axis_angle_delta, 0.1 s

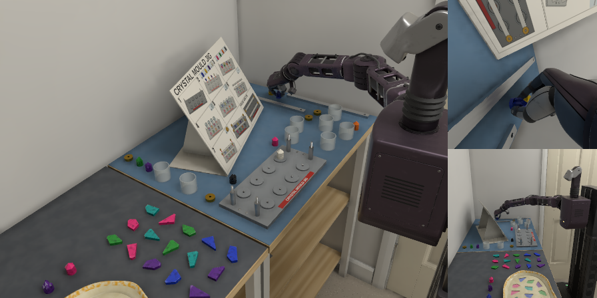R 590 -563 31, 5 -48 -88, 99 10 0, 5, tips 13 26 104, 13 50 106, 6 37 55, -8 34 50, -18 33 46. Base. Camera -2 722 759, 46 -69 -57, -85 -52 -6

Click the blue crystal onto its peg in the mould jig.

position: -0.9 3.0 2.8; rotation: 0.01 0.00 1.00 7.6; gripper: 0.0; thumb: 0.1 1.1 -0.3; index: 0.2 -1.1 -0.4; middle: 0.0 0.0 -0.2; ring: 0.0 0.0 -0.2; little: 0.0 0.0 -0.1
base: 0.0 0.0 0.0
